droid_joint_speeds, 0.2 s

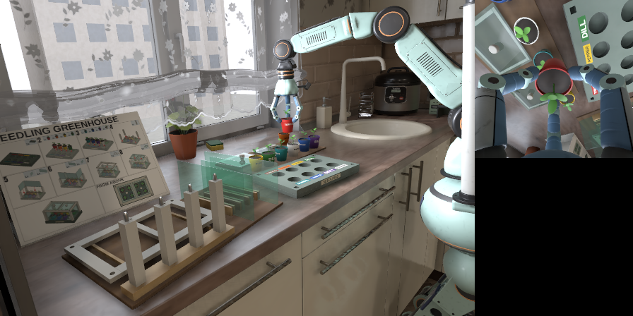R joints -21 28 70 -2 77 -103, 532 202 180, 0 -1 -100, -57 82 0, 45, tips 0 -30 146, 26 15 145, -27 16 146. Torso joints 304. Base. Camera -251 1159 397, 72 -63 -28, -67 -74 -7

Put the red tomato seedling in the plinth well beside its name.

[-0.41, -0.02, 0.14, -0.04, -0.09, -0.04, 0.79, 0.000, 0.000, 0.000, 0.000, 0.000, 0.000, 0.000, 0.000, 0.000, 0.000, 0.000, 0.000, 0.00]
